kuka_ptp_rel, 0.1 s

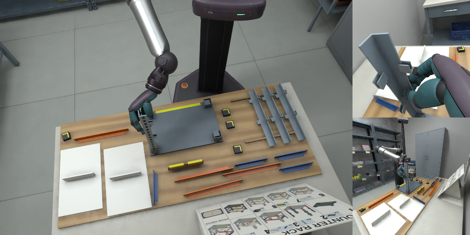R joints 70 86 69 102 24 -53 -24, 652 -213 203, 72 24 -66, 31 -95 -1, 0, tips 16 38 124, 24 52 126, 7 52 126, -10 42 57, -22 42 52. Torso joints 836. Base. Camera 1006 -10 992, -46 -11 -88, -14 99 -5

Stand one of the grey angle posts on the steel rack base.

PTP_REL {A1 -0.07, A2 0.32, A3 -0.25, A4 -0.15, A5 -0.45, A6 0.05, A7 0.23}
